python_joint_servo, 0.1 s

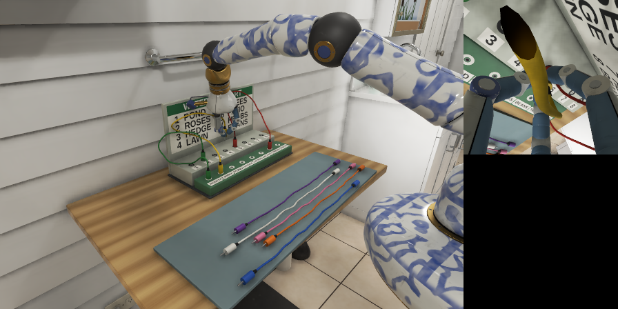R joints -32 57 -27 51 7 67 72, 691 160 125, 21 -22 -95, 52 -80 30, 8, tips 0 -10 146, 13 7 147, -10 6 146. Torso joints 516. Base. Camera -53 631 446, 76 -50 -42, -56 -83 -1
arm.servo_j([-0.552, 1.000, -0.470, 0.890, 0.123, 1.169, 1.255])
arm.gripper.move(0.008)
arm.move_thumb(0.000, -0.010, 0.146)
arm.move_index(0.013, 0.007, 0.147)
arm.move_middle(-0.010, 0.006, 0.146)
torso.move(0.516)
base.move(0.000, 0.000, 0.000)

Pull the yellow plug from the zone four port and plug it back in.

arm.servo_j([-0.543, 1.023, -0.464, 0.872, 0.127, 1.179, 1.253])
arm.gripper.move(0.000)
arm.move_thumb(0.002, 0.000, 0.141)
arm.move_index(-0.011, -0.003, 0.132)
arm.move_middle(0.009, -0.001, 0.135)
